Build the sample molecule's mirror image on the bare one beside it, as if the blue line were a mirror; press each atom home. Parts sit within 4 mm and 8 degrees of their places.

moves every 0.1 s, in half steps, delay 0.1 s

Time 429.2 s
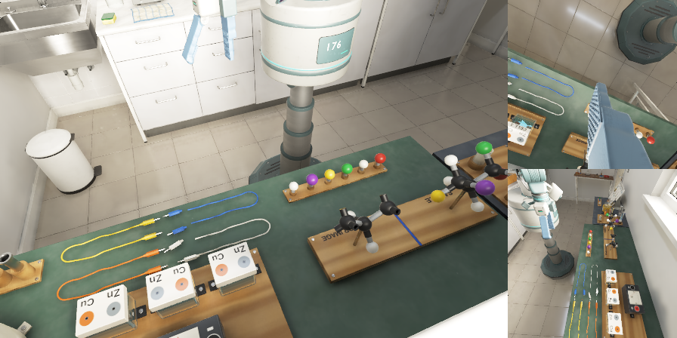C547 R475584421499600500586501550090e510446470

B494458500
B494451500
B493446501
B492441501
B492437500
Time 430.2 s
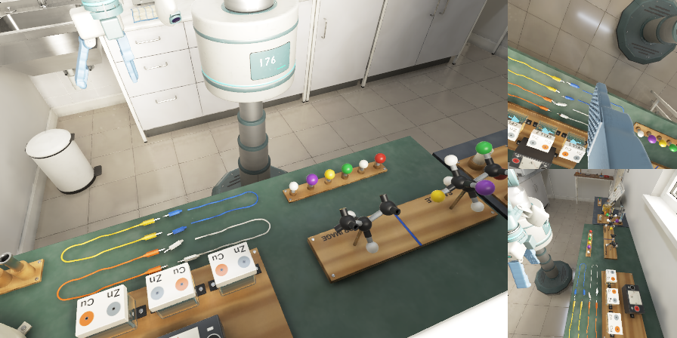C547 R418584397500600500586500550090e453446446

B492441501
B493445500
B493451500
B494458500
B495465500
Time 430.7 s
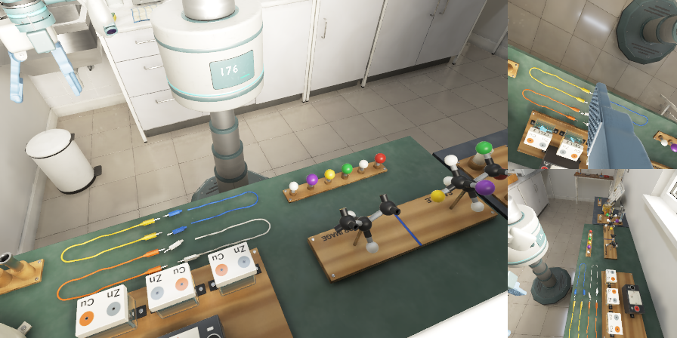C547 R392584386500600500586500551090e427446435

B497473500
B498482500
B499491500
hold
hold
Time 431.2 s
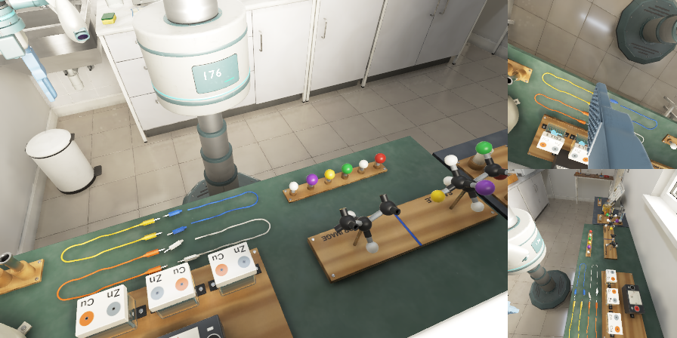C547 R384584383500600500586500551090e420446432

hold
hold
hold
hold
hold
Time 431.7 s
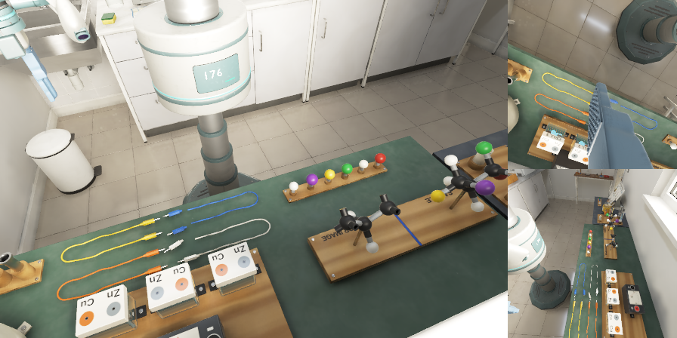C547 R384584383500600500586500550090e419446432

R524512504499502502460
R548528503499502502460
R572540500498504503460
R583548498495506504460
R592552499493506503480
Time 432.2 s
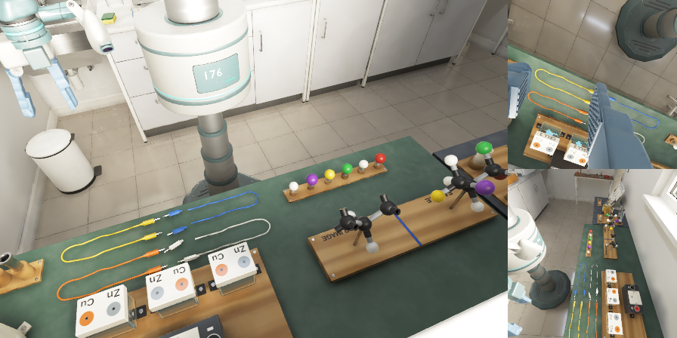C547 R397592382497600498588503548050e424447427

R595554498492508502500
R598554498488508499500
R599552499487510498500
R599552499485510497500
R599552499485510497500
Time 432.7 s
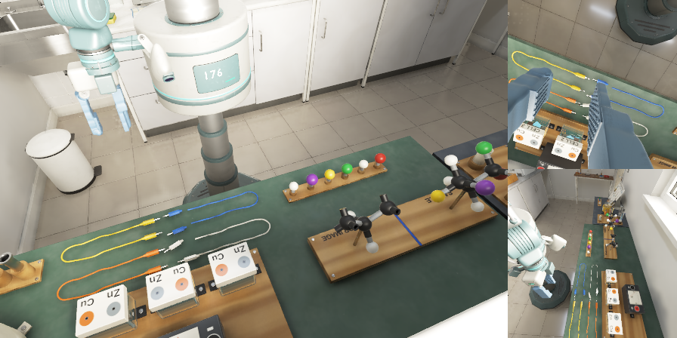C547 R423607381496599489591508540044e434452415

R601550500483512496500
R604548499481514497500
R606548499477512495500
R603550501478510493500
R600550504477510492500
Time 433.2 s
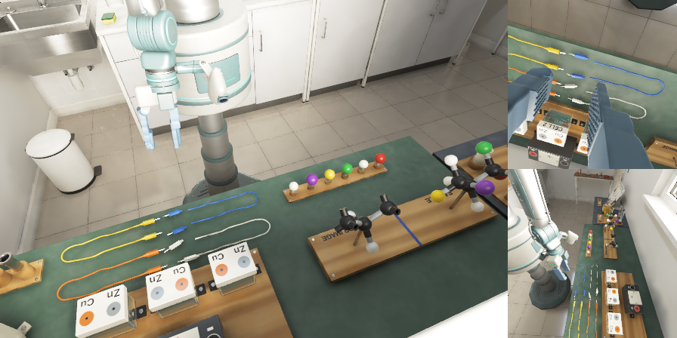C547 R450621380497596473595510528044e452464400

R601550507474510492500
R602548510471506493500
R602548510469502492500
R601548514468498491500
R602546517468496491500
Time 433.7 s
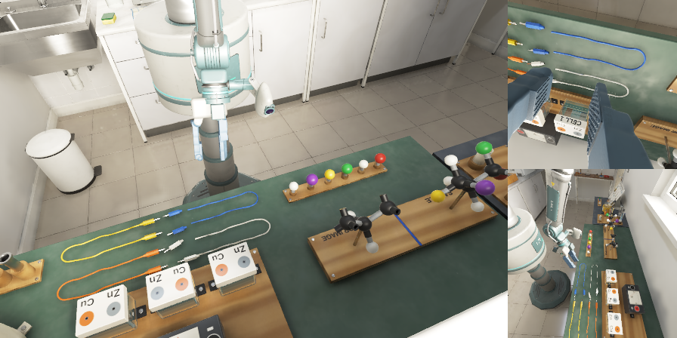C547 R477634382502587450597510521044e485488391

R602544520469492489500
R602542524467488488500
R599540527466486487500
R597540531467484485500
R595538530471484483500
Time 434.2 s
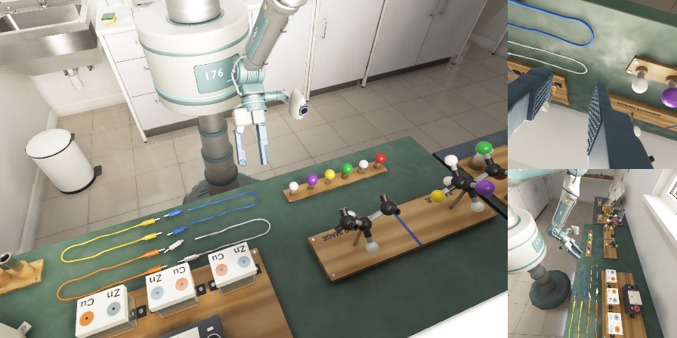C547 R504646388517568428596505528044e523518406

R586538526473486482500
R567532515480488487500
R544526503487492491500
R521514497494496494500
hold
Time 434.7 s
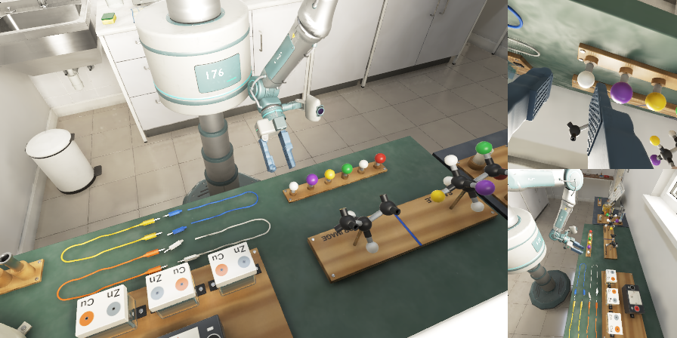C547 R520654392530553421593500536044e536535420

hold
hold
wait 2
R496496499
hold
hold
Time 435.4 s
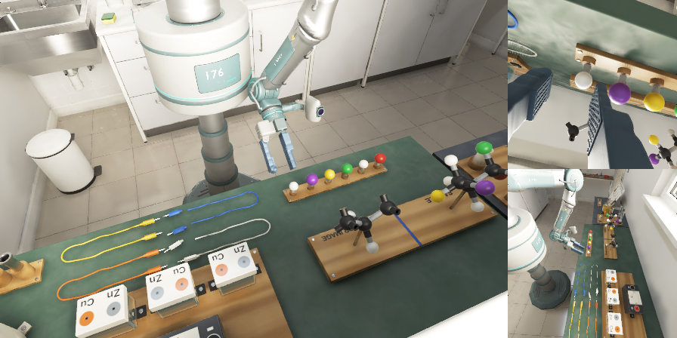C547 R520654391531553421593500536044e535535420

hold
R508508481
R515520462498502499500
R519528450
R519530450
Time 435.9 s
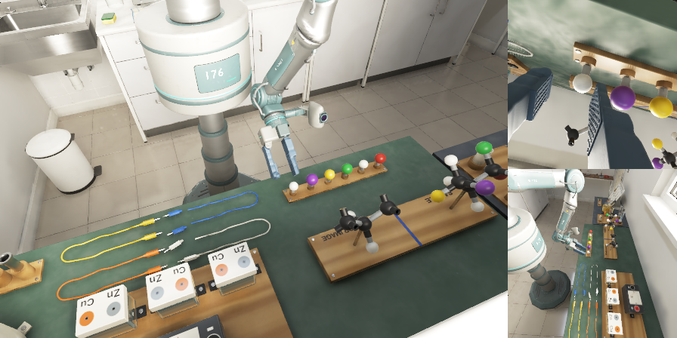C547 R523657385530553420594500535044e532537415

R517526456
R510520466
R503510481
R497502493
R496498499
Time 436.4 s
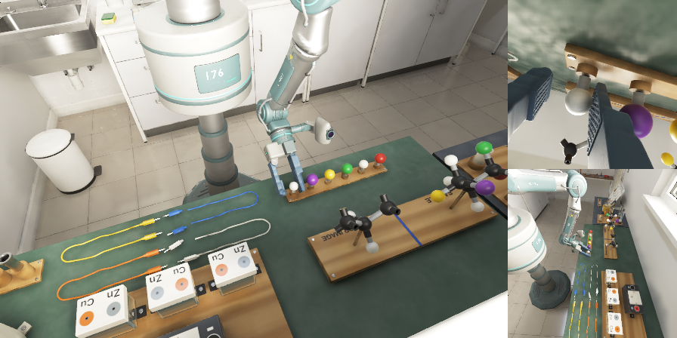C547 R526662377530553420594500535044e528539410

hold
hold
R497496501500500500460
R497496501500500500460
R499498502500500500460
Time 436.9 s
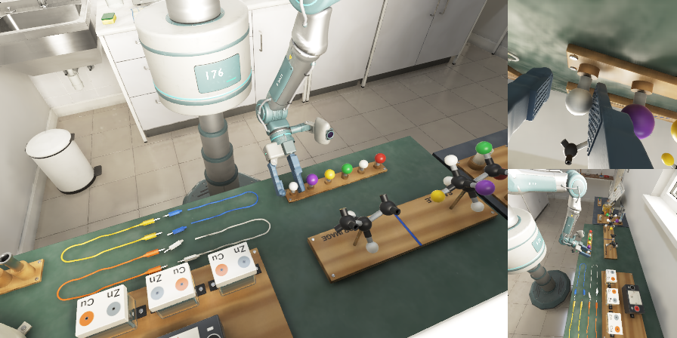C547 R525662377530553420594500535040e528539410

R499498502500500500460
hold
hold
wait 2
R499484502
R500468500503500499500
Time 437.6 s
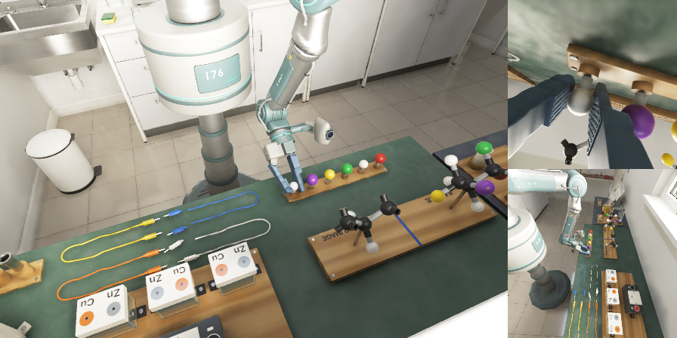C547 R525662377530553420594501535021e528538410

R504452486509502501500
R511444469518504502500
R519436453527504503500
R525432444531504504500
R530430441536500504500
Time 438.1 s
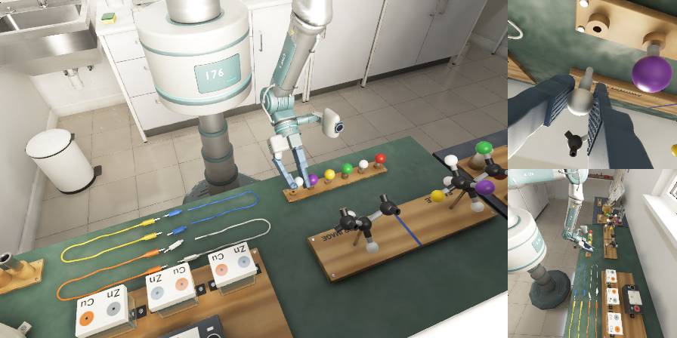C547 R529649369527564428594497533021e521511406

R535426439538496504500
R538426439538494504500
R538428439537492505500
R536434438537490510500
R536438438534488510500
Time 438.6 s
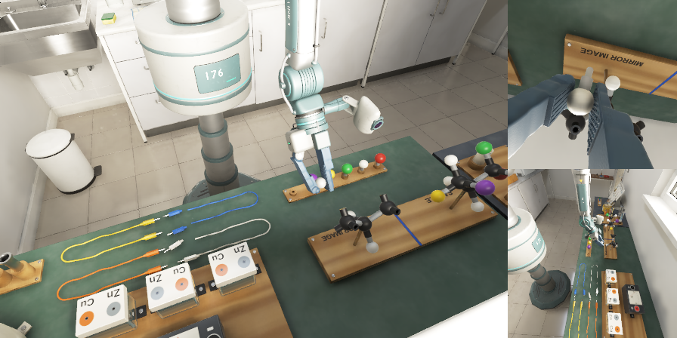C547 R539630352525585454593491535021e505484405

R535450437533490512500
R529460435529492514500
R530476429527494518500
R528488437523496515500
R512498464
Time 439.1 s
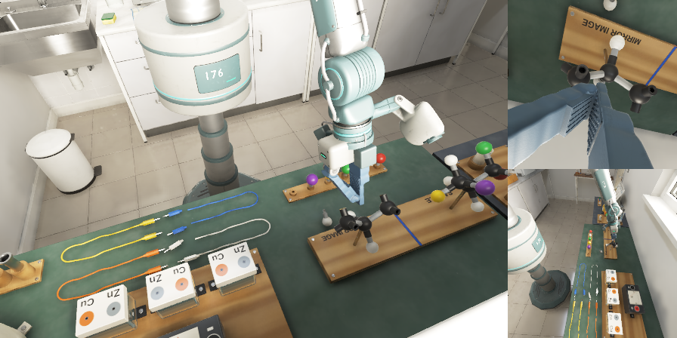C547 R548620334515597480592494540000e503490399

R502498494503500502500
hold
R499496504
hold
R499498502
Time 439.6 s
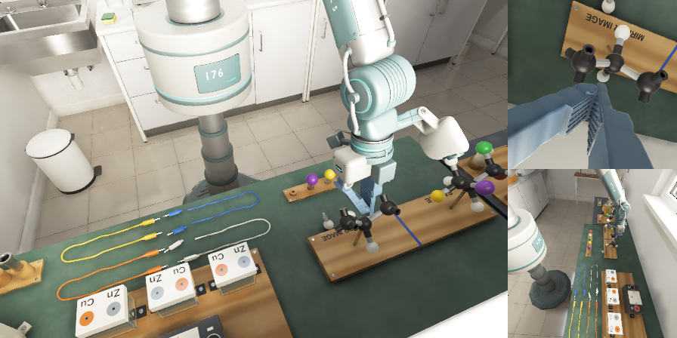C547 R549620331512598484592495540000e503491399

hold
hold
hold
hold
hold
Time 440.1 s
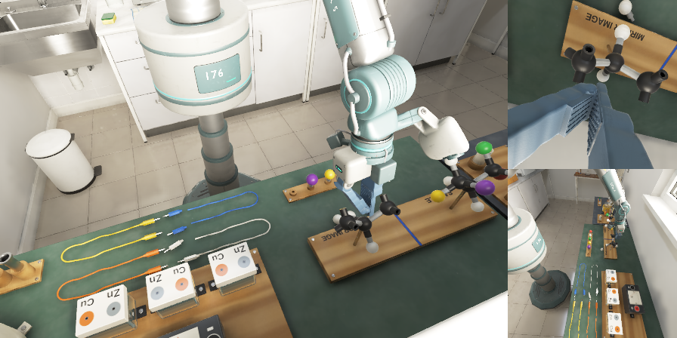C547 R549620331512598484592495540000e503491399

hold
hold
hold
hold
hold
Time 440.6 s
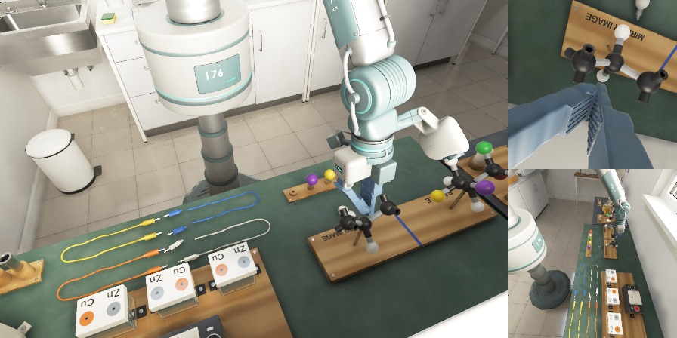C547 R549620331512598484592495540000e503491399

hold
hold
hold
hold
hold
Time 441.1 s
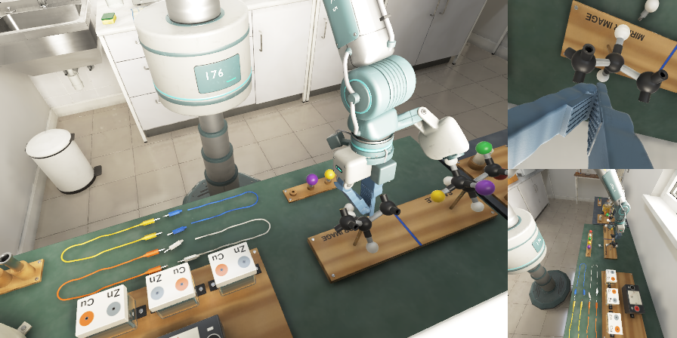C547 R549620331512598484592495540000e503491399

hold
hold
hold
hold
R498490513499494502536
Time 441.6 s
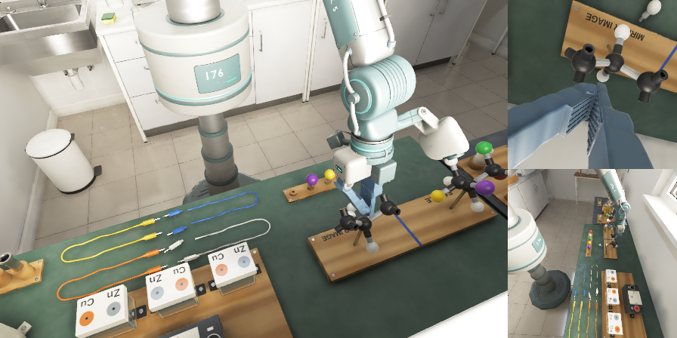C547 R549620331512598484592495540000e503491399

R498484528499488504500
R497492544498478506500
R497504555497470508500
R498512557497466508500
R500512555499464509500
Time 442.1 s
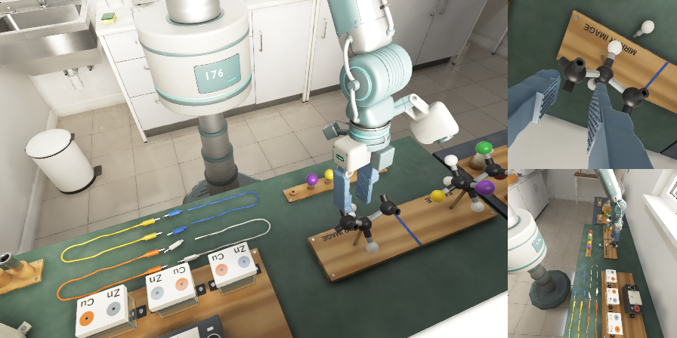C547 R549620341510598484583500556036e505486403

R498514549498462511500
R499514545498462511500
R501514539499462509500
R501514534499464509500
R502514533499464509500
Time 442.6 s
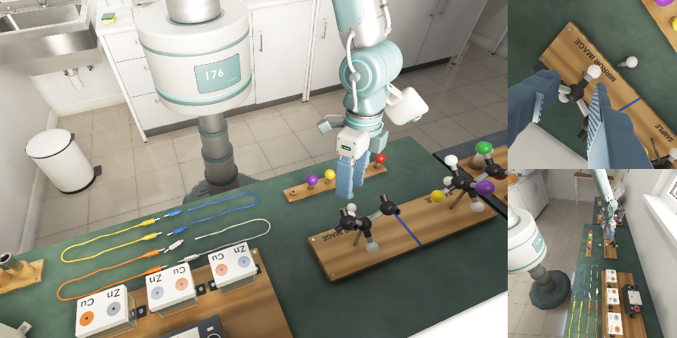C547 R549624352507599485558508581036e509485407

R502514530499462509500
R501514527499462509500
R501514524499462509500
R503514521498462506500
R502514518498462506500
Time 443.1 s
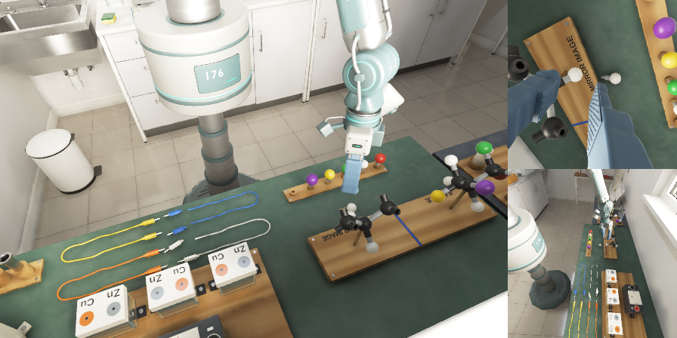C547 R550629359504599486526513596036e512487409

R501516517499462509500
R501516517499462509500
R502516516499464509500
R503514514499464509500
R504514512499462509500
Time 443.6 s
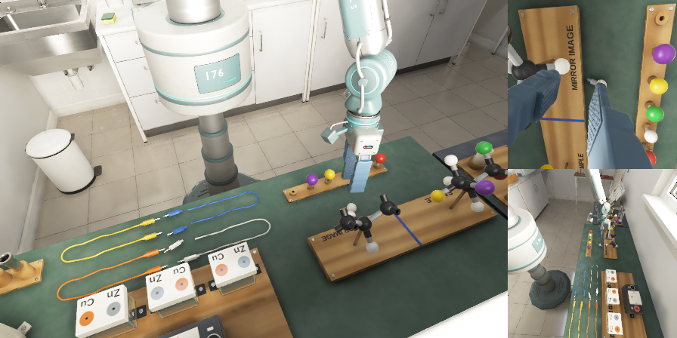C547 R551634363501599485490515598036e516490410

R502514511499462509500
R501516510500462507500
R502514508498462506500
R503514507497462508500
R503514507499462509500
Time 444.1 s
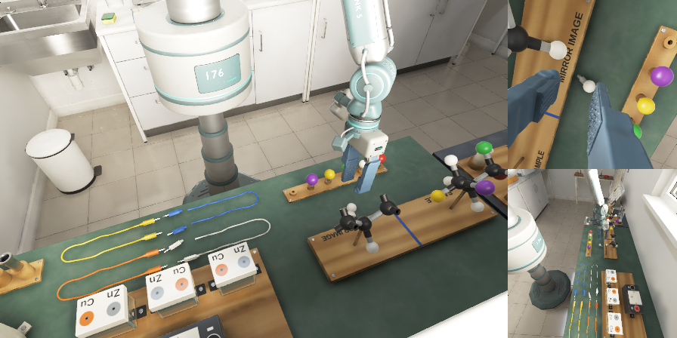C547 R553638366499599484455514588036e519494411

R503516507499464509500
R503516507499464509500
R501516506499462509500
R501514506499462509500
R502514504499462509500
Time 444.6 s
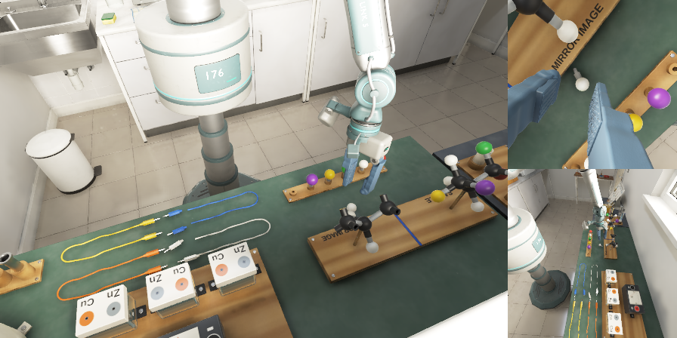C547 R554643367496598482426509567036e522498412

R503514502499462509500
R502516501500464507500
R501516503500464507500
R502514501499464509500
R503514502499464509500
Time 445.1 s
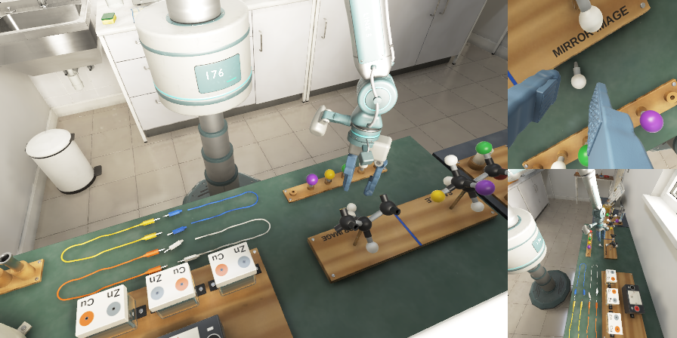C547 R555648368495598481407503538036e524503412

R503516502499466509500
R502516501499468509500
R502518501500468507500
R502520501500470507500
R500522500500476507500
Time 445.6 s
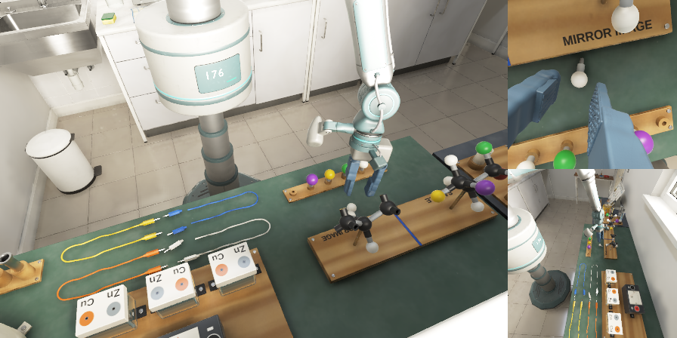C547 R557653368493597478400495507036e526508412

R499520502499482504500
R499512502
hold
R497498501
R496498502500500500500
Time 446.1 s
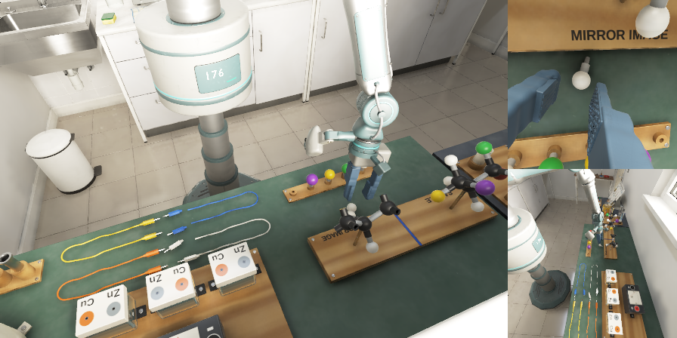C547 R557657368493597477400492497036e527511412

R497500501
R495514497
R494532494
R494540491
R494536491
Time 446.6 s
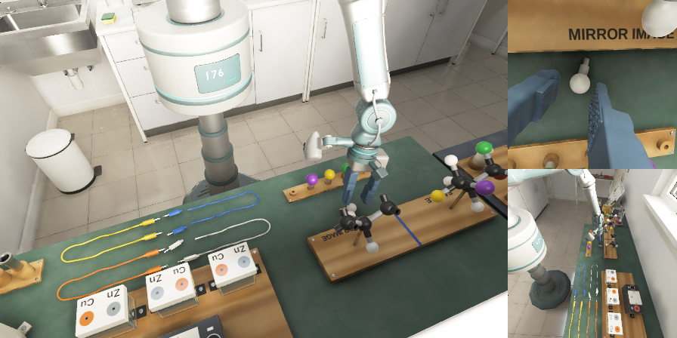C547 R557663366492597478400491496036e527517411

R496530492498500499500
R496526495
R499514497
R500504500
hold
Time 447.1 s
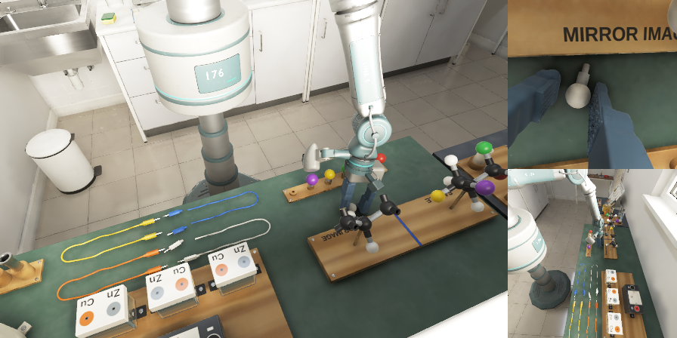C547 R557669365493597477400492497036e527523410

hold
hold
R499496502500500500464
hold
hold
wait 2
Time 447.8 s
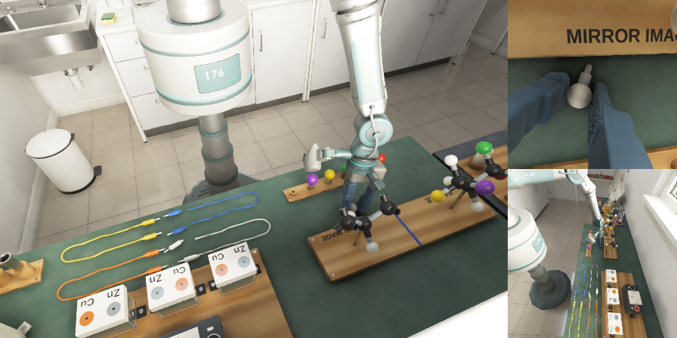C547 R557669365493597477400491496024e528523410

hold
R497492501
R497482501
R498464503
R501442510
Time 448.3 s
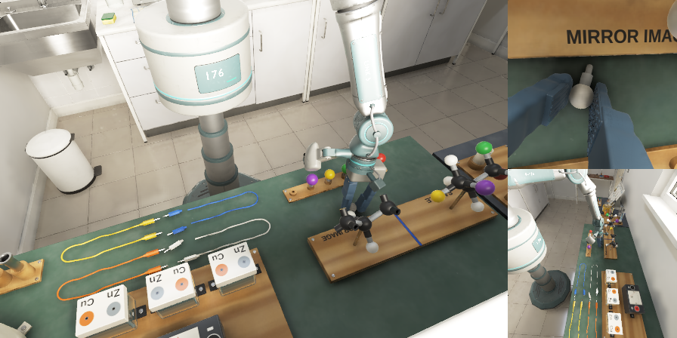C547 R557667365493597477400492496024e527520410

R501438513
R498454511
R496476507
hold
R499496502
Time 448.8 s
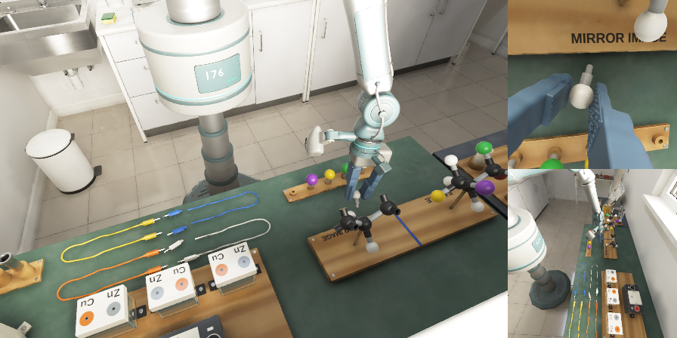C547 R557656367493597477400492497024e527511412

hold
hold
hold
R497482501
R496468499500502500500
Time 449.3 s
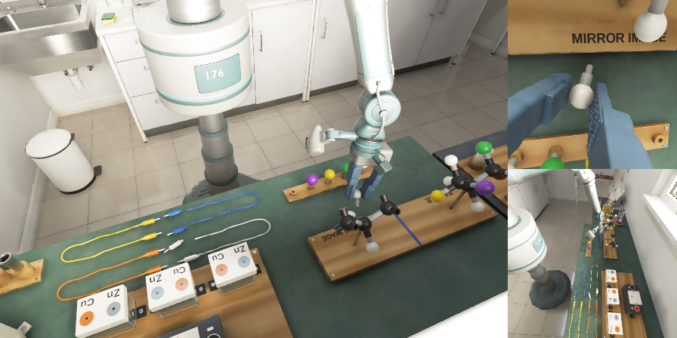C547 R558655367493597477400491496024e527510412

R493462496501510498500
R488468489501520496500
R486468486501528496500
R483466486501532496500
R484464485502534494500
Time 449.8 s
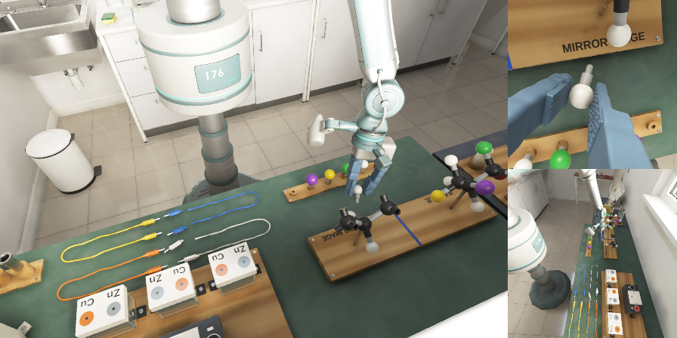C547 R555647364491597479401495516024e524503411

R484464485502536494500
R487464484502536494500
R488464482502538494500
R487466484502538494500
R488466485503538492500
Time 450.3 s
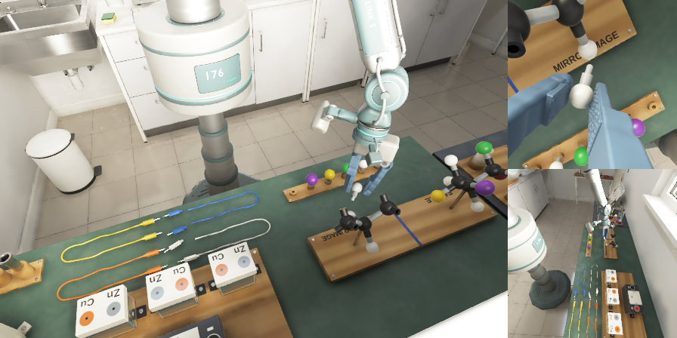C547 R552638359491598484412500548024e519497409

R490466486503538492500
R490468486503538492500
R493470486502538494500
R494472484503538492500
R494474484503538492500
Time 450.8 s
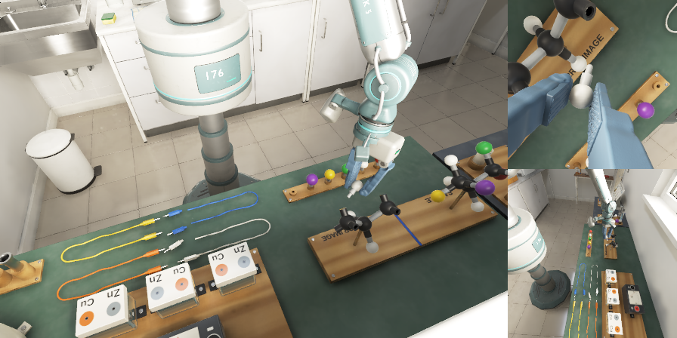C547 R550630355493599489435504576024e514493407

R494474484503538492500
R496474485503538492500
R497476483503538492500
R497478483503538492500
R497482483503538492500
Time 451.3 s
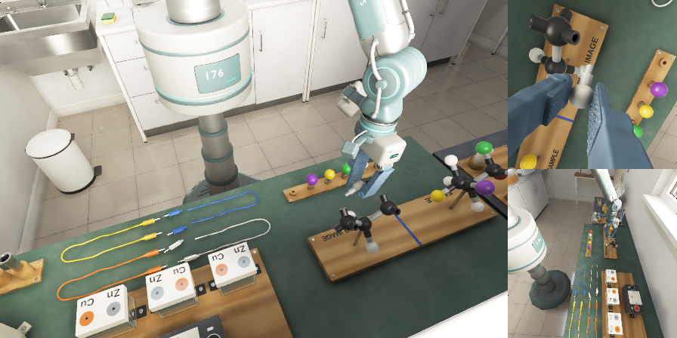C547 R550624351497600494466505594024e511491405

R498482482503538492500
R501484481504536491500
R501484481504536491500
R499486480503538492500
R500488478503538492500
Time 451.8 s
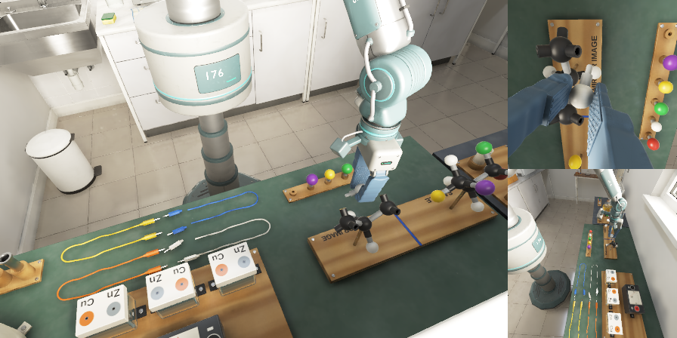C547 R550621345503600497501503600024e507491402

R501490477504538491500
R500490474504538491500
R500492474506538492500
R502494472504538493500
R503496471504538493500
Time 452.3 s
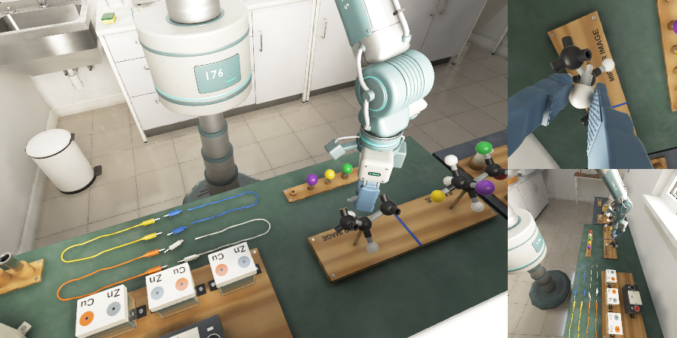C547 R551619338509600500536497593024e504493398

R501498469506538492500
R502500468504536491500
R502500465504536491500
R502502465506536492500
R502504465506536492500
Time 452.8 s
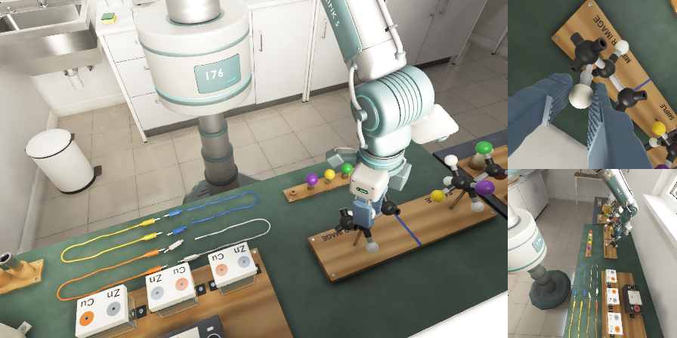C547 R552620329517599501565488575024e501500394

R503506466506536492500
R500508467506534492500
R501510469504530493500
R500512478503524495500
R497512491503518495500
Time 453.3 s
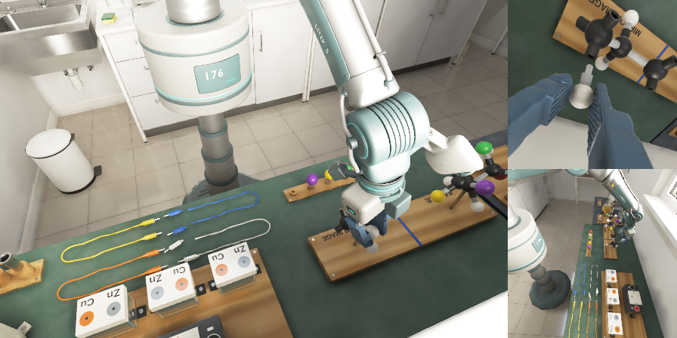C547 R552623320523597500583480552024e499508390

R497506498502510497500
hold
hold
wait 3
R499496504
hold
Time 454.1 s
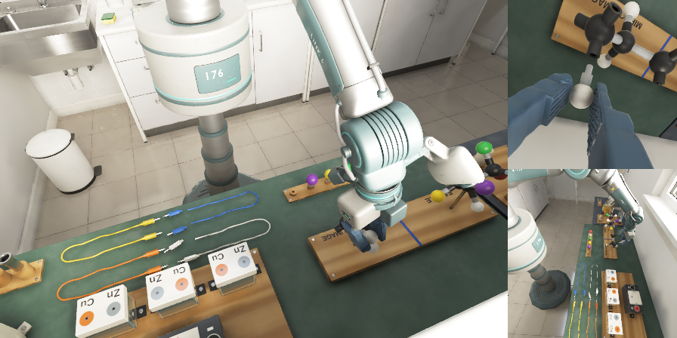C547 R552624319524597500585479548024e499509389

R499496504
hold
hold
R496500509499500502500
R493502514
R492504516497498501500
